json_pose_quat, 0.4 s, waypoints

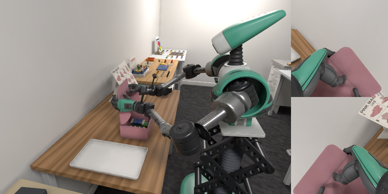R 643 -54 1015, 62 79 0, 79 -62 1, 43, tips 15 16 124, 20 75 125, 4 71 125, -12 73 122, -27 78 108. L 640 54 1016, 61 -79 0, -79 -61 0, 40, tips 15 -17 124, 21 -73 125, 4 -71 125, -12 -73 122, -26 -80 108. Base. Camera 253 954 1437, 23 -89 -40, -97 -25 1
{"right": {"position": [0.643, -0.054, 1.015], "rotation": [0.305, -0.634, -0.314, -0.637], "gripper": 0.043, "thumb": [0.015, 0.016, 0.124], "index": [0.020, 0.075, 0.125], "middle": [0.004, 0.071, 0.125], "ring": [-0.012, 0.073, 0.122], "little": [-0.027, 0.078, 0.108]}, "left": {"position": [0.640, 0.054, 1.016], "rotation": [0.310, 0.636, -0.312, 0.634], "gripper": 0.040, "thumb": [0.015, -0.017, 0.124], "index": [0.021, -0.073, 0.125], "middle": [0.004, -0.071, 0.125], "ring": [-0.012, -0.073, 0.122], "little": [-0.026, -0.080, 0.108]}, "base": [0.000, 0.000, 0.000]}

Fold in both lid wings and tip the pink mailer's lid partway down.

{"right": {"position": [0.647, -0.052, 1.014], "rotation": [0.283, -0.645, -0.293, -0.646], "gripper": 0.058, "thumb": [0.015, 0.010, 0.124], "index": [0.020, 0.083, 0.125], "middle": [0.004, 0.082, 0.125], "ring": [-0.012, 0.083, 0.121], "little": [-0.027, 0.088, 0.109]}, "left": {"position": [0.644, 0.052, 1.015], "rotation": [0.292, 0.646, -0.286, 0.645], "gripper": 0.058, "thumb": [0.015, -0.010, 0.124], "index": [0.021, -0.083, 0.125], "middle": [0.004, -0.083, 0.125], "ring": [-0.012, -0.084, 0.122], "little": [-0.025, -0.092, 0.107]}}
